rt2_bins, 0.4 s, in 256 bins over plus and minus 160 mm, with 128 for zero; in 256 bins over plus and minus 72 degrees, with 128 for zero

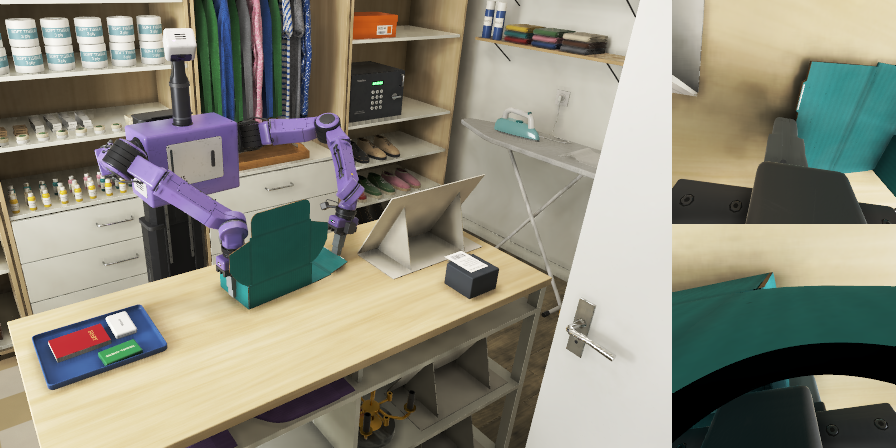R 543 -107 26, 0 0 -100, 1 -100 0, 13. L 536 285 30, 0 -23 -97, 2 -97 23, 0. Base. Camera 1768 -795 923, -68 59 -44, 64 77 4

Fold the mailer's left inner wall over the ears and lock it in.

0 129 128 128 128 128 128 245 129 119 143 87 127 128 255 128 128 128
